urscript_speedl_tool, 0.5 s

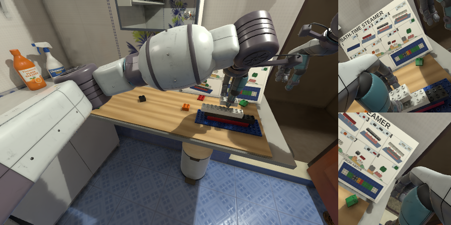R 472 228 500, 0 100 0, 31 0 95, 58, tips 21 19 153, 34 97 154, 9 97 154. L 227 269 435, 3 100 4, -20 5 -98, 25, tips 21 -35 153, 33 -80 155, 9 -80 154. Base. Head 11 38. Camera 389, 0 61 79, 100 0 0

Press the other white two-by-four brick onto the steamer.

speedl(in_tool([0.000, 0.000, 0.000, 0.00, 0.00, 0.00]), a=5) # right
rq_move(131) # right
set_thumb([0.000, 0.000, 0.000]) # right
set_index([0.000, 0.000, 0.000]) # right
set_middle([0.000, 0.000, 0.000]) # right
speedl(in_tool([0.174, 0.021, 0.030, 0.00, 0.02, 0.18]), a=5) # left
rq_move(233) # left
set_thumb([0.000, 0.000, 0.000]) # left
set_index([0.000, 0.000, 0.000]) # left
set_middle([0.000, 0.000, 0.000]) # left
set_base([0.000, 0.000, 0.000])
set_head([0.00, 0.00])
